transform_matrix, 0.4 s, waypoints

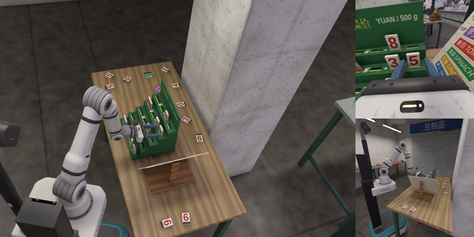R 514 -302 187, 44 -86 -26, -89 -45 -2, 52. Base. Camera -536 -404 1572, 64 0 -77, 13 -99 11
matrix: 0.101 -0.893 0.439 0.514 -0.236 -0.451 -0.861 -0.302 0.967 -0.016 -0.256 0.187; gripper: 0.052
base: 0.000 0.000 0.000

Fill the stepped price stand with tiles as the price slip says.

matrix: -0.315 -0.927 0.203 0.453 -0.200 -0.144 -0.969 -0.315 0.928 -0.346 -0.141 0.242
